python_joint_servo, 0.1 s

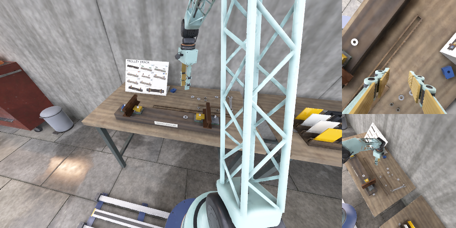R joints 14 28 94 0 59 76, 765 -184 193, -3 0 -100, 100 0 -3, 56. Torso joints 10. Base. Head -20 42. Camera 59 182 597, 70 -25 -66, -34 -94 0
arm.servo_j([0.242, 0.487, 1.642, -0.006, 1.038, 1.330])
arm.gripper.move(0.056)
torso.move(0.010)
base.move(0.000, 0.000, 0.000)
head.move(-0.344, 0.727)

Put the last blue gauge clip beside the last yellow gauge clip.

arm.servo_j([0.226, 0.565, 1.492, -0.001, 1.082, 1.204])
